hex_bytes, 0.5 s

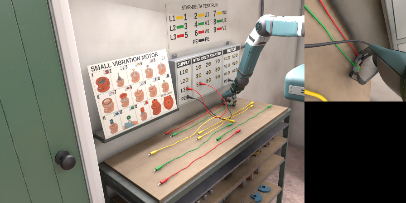R 447 598 1504, 27 94 23, -63 -1 78, 0, tips 17 35 106, 20 56 108, 7 44 71. Camera 1472, -3 33 94, 100 9 0

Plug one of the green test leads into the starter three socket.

7FA7FC802801800802FFF8008008008008008008018027B8
